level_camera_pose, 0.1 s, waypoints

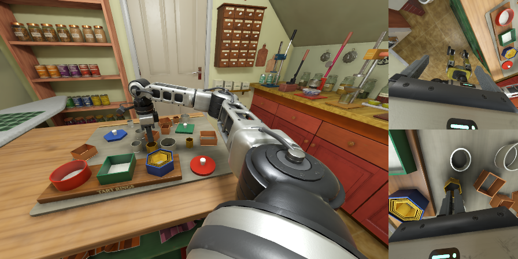R -188 307 464, 0 100 0, -37 0 93, 6. L -367 -70 -70, 0 100 0, 51 0 86, 110. Base. Head -59 30. Camera 386, 0 49 87, 100 0 0
R453577366500600500463500593006 L408483233500600500551500586110 B500500500 E500500

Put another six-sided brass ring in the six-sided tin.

R453585366500600500463500593008 L408483232 B501500501 E505499
